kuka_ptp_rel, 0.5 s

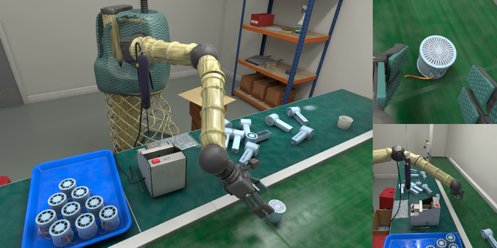R joints 100 25 -62 60 -67 75 74, 821 -867 68, 71 16 -68, 22 -98 0, 74. Torso joints 527. Camera 721 -1447 672, -22 82 -52, 96 28 2

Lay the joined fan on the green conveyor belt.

PTP_REL {A1 -3.20, A2 0.72, A3 1.97, A4 -5.26, A5 0.71, A6 -2.43, A7 2.13}
GRIP(70.2)
